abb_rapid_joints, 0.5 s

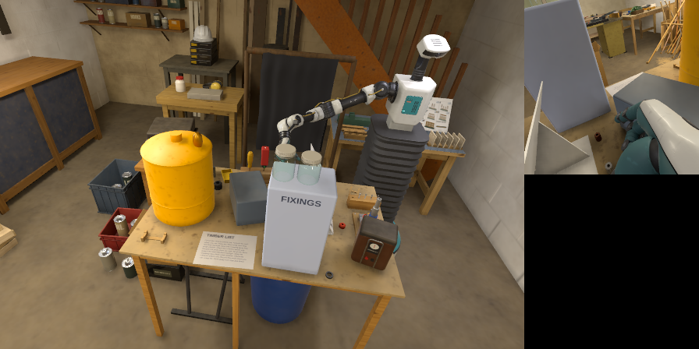R joints 26 62 57 95 -53 11, 519 -626 233, 45 60 -66, 81 -58 2, 72, tips 15 -12 123, 15 105 124, 6 43 74, -10 40 66, -21 40 59. Torso joints 408. Base. Camera 1801 -569 1038, -81 -13 -57, -19 98 5
MoveAbsJ [25.9,62.0,56.7,94.9,-52.7,11.1], vmax, fine, tool0;
g_MoveTo 71.5;
Set_thumb [15.1,-12.3,122.9];
Set_index [15.0,105.2,123.9];
Set_middle [6.5,43.2,73.8];
Set_ring [-9.9,40.3,65.9];
Set_little [-21.0,39.6,59.2];
Set_torso [408.3];
Set_base [0.0,0.0,0.0];

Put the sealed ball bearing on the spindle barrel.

MoveAbsJ [25.4,62.6,57.5,95.7,-52.3,11.5], vmax, fine, tool0;
g_MoveTo 71.6;
Set_thumb [15.1,-11.9,123.6];
Set_index [15.0,106.1,123.8];
Set_middle [6.5,43.8,73.3];
Set_little [-20.7,39.6,59.3];
Set_torso [385.8];
Set_base [-0.2,0.1,0.0];
